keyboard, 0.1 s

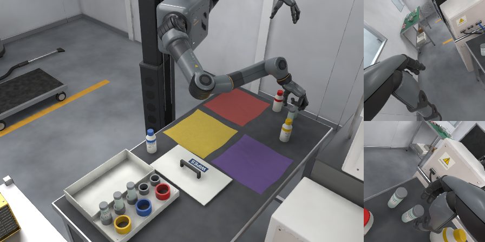R 510 929 1269, 0 100 0, 93 0 -37, 48, tips 17 15 124, 26 79 125, 6 79 124, -13 40 67. L 514 680 1673, -1 100 0, -91 -1 41, 96, tips 17 13 122, 29 -106 123, 6 -107 125, -18 -107 121. Base. Camera 1039, 0 63 78, 100 0 0

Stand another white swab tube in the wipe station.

R> f5
